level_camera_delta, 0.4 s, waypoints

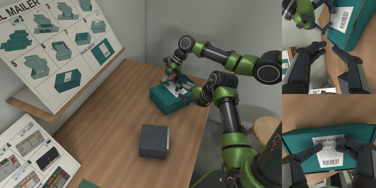R 154 666 756, 1 100 7, 86 -5 51, 28, tips 0 -23 128, 12 23 131, -12 22 131. L 172 585 607, -54 47 70, 29 88 -38, 14, tips 0 17 145, 12 -15 146, -12 -15 147. Camera 740, -1 70 71, 100 1 0

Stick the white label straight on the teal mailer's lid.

R503459499500500499501t500499501i500500500m500500500 L499501502500500500499t500500499i500500500m500500500
